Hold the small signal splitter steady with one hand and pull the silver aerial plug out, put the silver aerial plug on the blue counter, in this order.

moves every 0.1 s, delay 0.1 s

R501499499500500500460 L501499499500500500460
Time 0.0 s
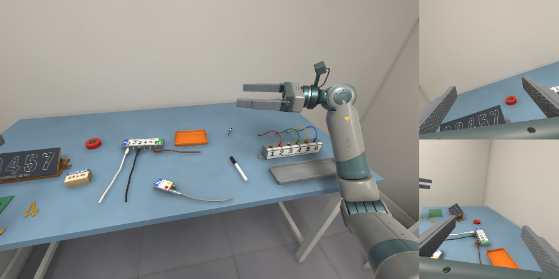C535 R524553389404507527527502596128e608614321 L367553329486507599598517513128e341583194

R496504495500500499460 L508505504498501500460
R490513488499500497460 L520513513495503499467
R486517485499500496460 L525517517494504499500e487447515
R489516487499501497470 L521515514494503500500e488446512
R492511490500501498500 L515512508495502500500e493465511
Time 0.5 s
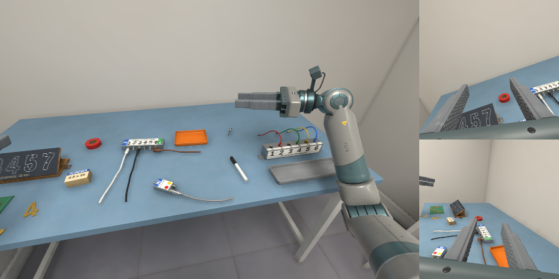C535 R520557385404511527528502596040e609615319 L373557333489512599598516509080e338574197

R493509491500500498500 L512509506496502499500e496489512
R493508492500500498500 L511509506497502499500
R493508492499500498500 L512509508497503499500
R493508492499500498500 L513509508497503500500
R493509491499500498500 L515509508496503500500
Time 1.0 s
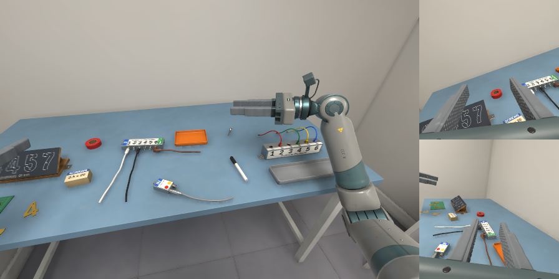C535 R517561382405514528529502596040e609617317 L378562337492518598599516505080e336569203

R488516486499500496500 L524517514494504499500
R481525479499500494500 L536526522490505499500
R475532474498501493500 L548533526488507499500e515548571
R472535472498501493500 L555535524487508499500e519541572
R473535471498501492500 L558536517487508498500e521534565
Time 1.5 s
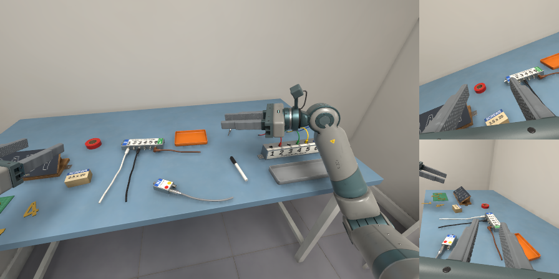C535 R509571374407522529530502596040e609620314 L392572346500530595599515496080e339584222

R473535470498501492500 L559535511487508498500e523527561
R473535470498501492500 L560534506487507498500
R472535470498500492500 L561533501487507499500
R472535471498500492500 L561533496488507499500
R473535471497500492500 L561532492488507499500e531521547
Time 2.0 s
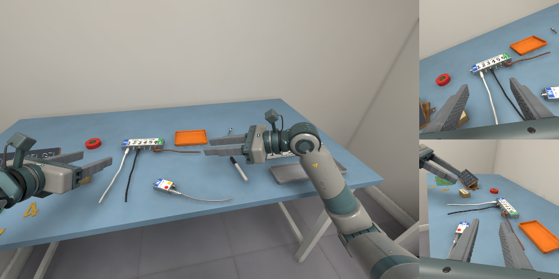C535 R497587361410534529531501595040e606626310 L418588350511548587598510482080e349597249

R473535471497501492500 L562531489489507498500
R473534471498501492500e475518495 L562530487489507498500
R474533472498501493500 L559528487489506498500
R475531473498501493500 L555526488490506499500
R479526477498500494500 L546522490491505499500
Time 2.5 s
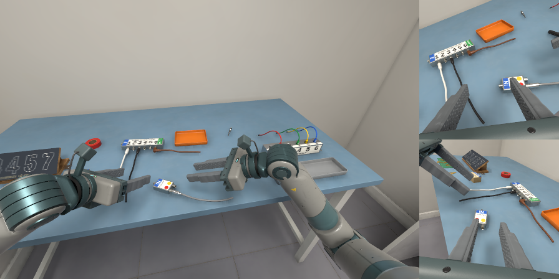C535 R485603349415545529533500595040e597633308 L445602346520562576596503472080e363606268

R484520482499500495500 L536518491493504499500
R490512489 L523511494e518509513
Le510506506
hold
hold
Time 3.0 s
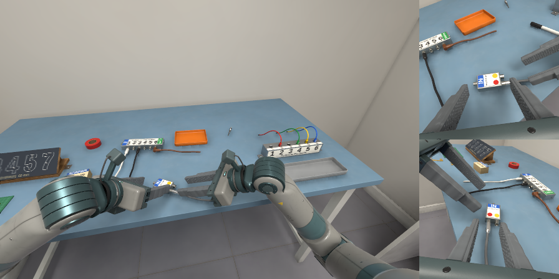C535 R479610343418550529533500594040e590638306 L457608343524567570595500467080e373610278

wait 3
R501499498 L500498498
hold
hold
R500499499
hold
hold
L502509504
L503519509
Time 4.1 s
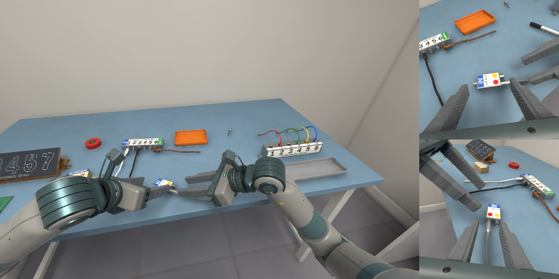C535 R479610343418550529533500594040e590638306 L457608343524567570594500467080e373610278

L503525512499500500500
L503524513
L503519510
L502515507500499500500e505511494
hold
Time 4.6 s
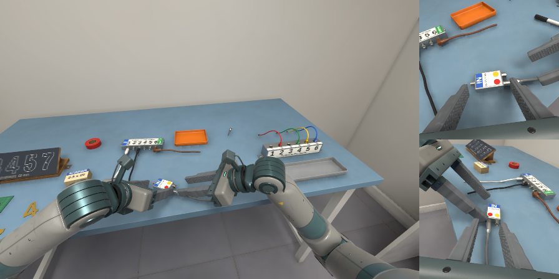C535 R479610343418550529533500594040e590638306 L459617348524568569594500467080e374614275

L501503501
hold
hold
L500499499
R499500500 L500499499500500500460
R493508502 L500499499500500500460
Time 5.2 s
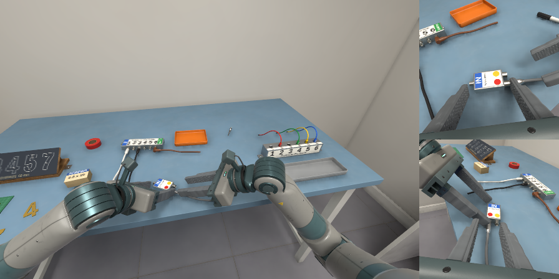C535 R479610343418550529533500594040e590638306 L459620349524568570595500468080e376616274

R487516505 L500499499500500500460
R483521506499499499500 L500499499500500500490
R484520506 L500499499500500500490
R487516505 L500499499500500500490
R491512503
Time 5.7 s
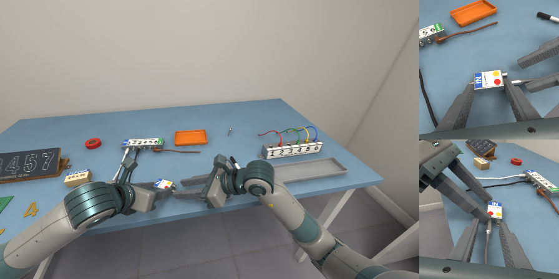C535 R474617345418550528532500595040e587640304 L459620349524568570595500468059e376616274

R494507501
hold
hold
hold
R501499499500500500460
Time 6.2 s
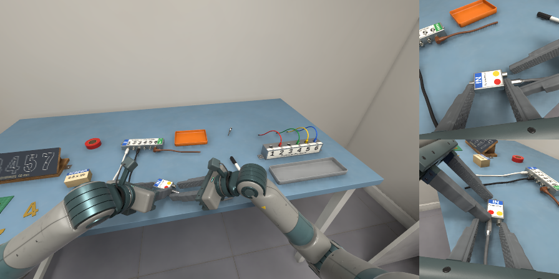C535 R471620346418551528532500595040e585642303 L459620349524568570595500468059e376616274

hold
hold
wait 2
R503499499
R505499498
R509499496
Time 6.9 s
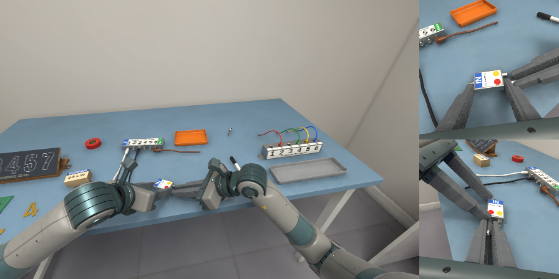C535 R472620346418551527532500595011e585642303 L459620349524568570595500468059e376616274

R513499495
R517499494
R519500494
R515500495
hold
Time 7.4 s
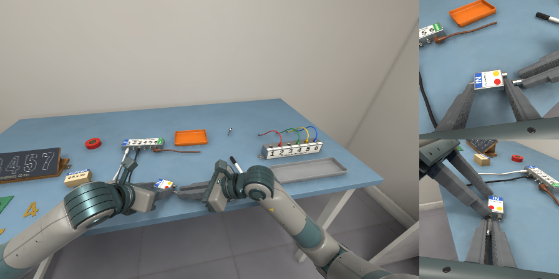C535 R476620345418550528532500595011e590641301 L459620349524568569595499468059e375616274

hold
R500499499
hold
R501498500
R503497506
R505496513
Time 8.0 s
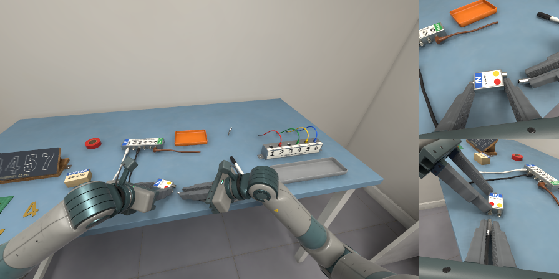C535 R478620344418551527532500595011e592641300 L459620349524568570595500468059e375616274

R506498518
R507501519
R506503515
R504504510
R502502505
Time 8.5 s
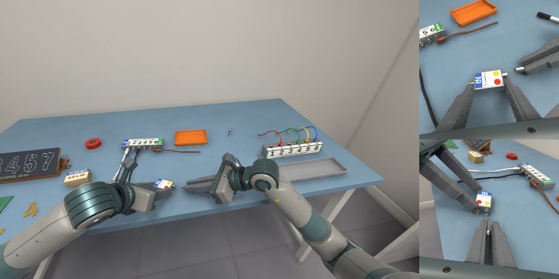C535 R481620351418551527532500595011e594638302 L459620349524568570595500468059e375616274

hold
hold
hold
R500500499500500500540 L500499499501500500527
R500500499500500500540
R500499499500500500523
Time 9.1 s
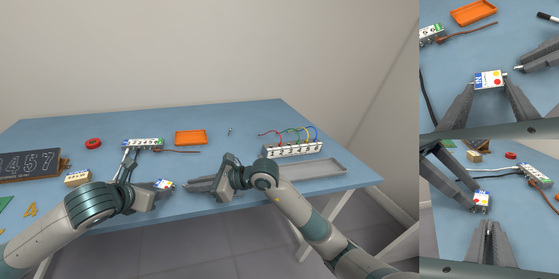C535 R481621352418551527532500595029e595638302 L459619349524568570595500468073e375616274

hold
R501496499 L500496499
R507485497 L500482499
R514470494 L498466497
R521455492 L492453492498500501500e496469525
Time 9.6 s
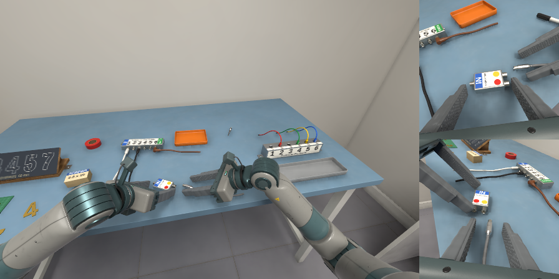C535 R482620352418551527532500595052e595638303 L459618349524567570595500468086e375615274

R524448490 L485447486496500502500e492461525
R525446491 L481447481495500502500e483449521
R522451491 L480453480495500502500e473438513
R515467493 L485469485496500501500e476450505
Le486474500
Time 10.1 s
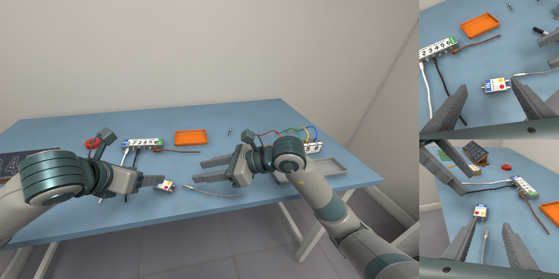C535 R491599349418551528532500595052e601626313 L453597343523571567595500468086e370597284

R501495498 L497496497
hold
hold
hold
hold
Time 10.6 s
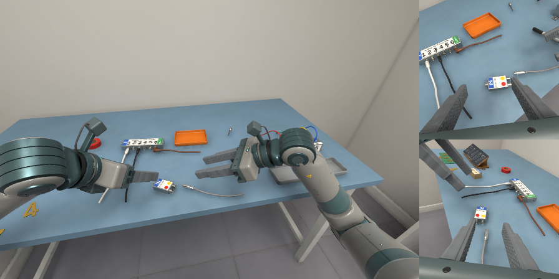C535 R493595348418551527532500595052e602624315 L451593342522572565595500468086e366590284

hold
hold
hold
hold
hold
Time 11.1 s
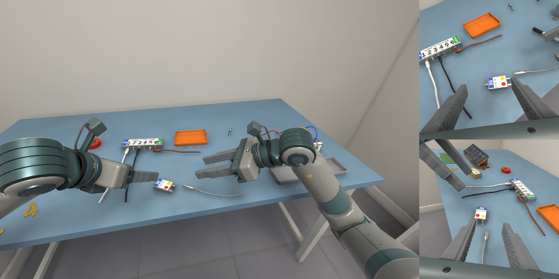C535 R493595348418551527532500595052e602624315 L451593342522572565595500468086e366590284

hold
hold
hold
hold
hold
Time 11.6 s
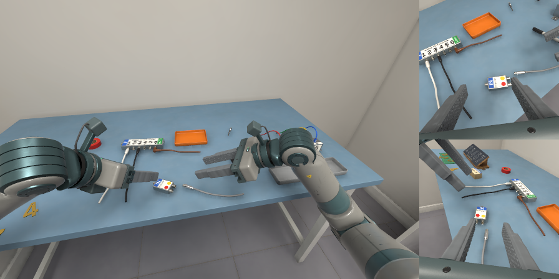C535 R493595348418551527532500595052e602624315 L451593342522572565595500468086e366590284

done
